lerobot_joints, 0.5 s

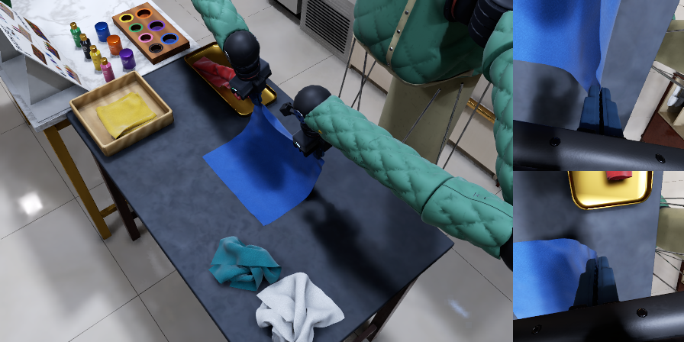R joints 89 42 -107 130 -90 79 162, 502 -101 133, -22 -2 -98, -95 -24 22, 2. L joints 86 52 -102 136 89 -81 0, 472 157 151, -21 -3 -98, -97 -12 22, 2. Torso joints 727. Base. Camera 992 712 1104, -30 -50 -81, -86 51 0
{"right_j1.pos": 89.0, "right_j2.pos": 42.5, "right_j3.pos": -106.7, "right_j4.pos": 129.9, "right_j5.pos": -89.6, "right_j6.pos": 79.1, "right_j7.pos": 162.5, "right_grip.pos": 2, "left_j1.pos": 85.8, "left_j2.pos": 52.4, "left_j3.pos": -102.0, "left_j4.pos": 136.0, "left_j5.pos": 89.2, "left_j6.pos": -81.1, "left_j7.pos": -0.2, "left_grip.pos": 1, "t1.pos": 726.6, "forward.pos": 0.0, "left.pos": 0.0, "turn_left.pos": 0.0}

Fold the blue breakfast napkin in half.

{"right_j1.pos": 87.0, "right_j2.pos": 40.5, "right_j3.pos": -106.6, "right_j4.pos": 122.6, "right_j5.pos": -86.8, "right_j6.pos": 79.6, "right_j7.pos": 158.8, "right_grip.pos": 4, "left_j1.pos": 83.6, "left_j2.pos": 51.1, "left_j3.pos": -101.8, "left_j4.pos": 128.2, "left_j5.pos": 92.0, "left_j6.pos": -80.9, "left_j7.pos": -7.3, "left_grip.pos": 0, "t1.pos": 726.7, "forward.pos": 0.0, "left.pos": 0.0, "turn_left.pos": 0.0}
